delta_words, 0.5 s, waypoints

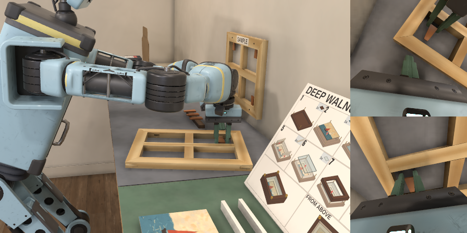R 155 441 1113, 1 100 1, -100 1 3, 23. L 170 436 1242, 19 82 -54, -94 0 -33, 0. Base. Camera 459, 0 30 95, 100 -1 0

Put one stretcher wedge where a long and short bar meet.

R right 5 down 2 away 10 tipnear 2 close 11 L down 2 near 2 tipaway 0 B500500500
